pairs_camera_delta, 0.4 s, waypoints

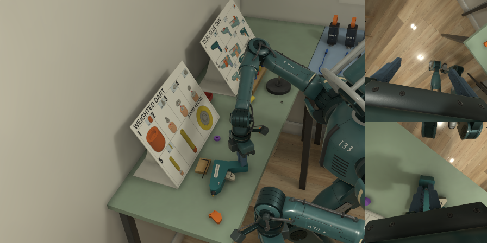R 219 145 1642, 11 75 66, 38 58 -72, 13. L 219 342 1141, 10 75 65, -13 -64 76, 110. Base. Camera 2068, -10 -75 -65

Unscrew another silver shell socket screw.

R: position x=+0 y=+0 z=+0 rotation rx=+5.7 ry=+38.8 rz=+34.5 | L: position x=+0 y=+0 z=+0 | base forward=+0 left=+0 turn_left=+0.0
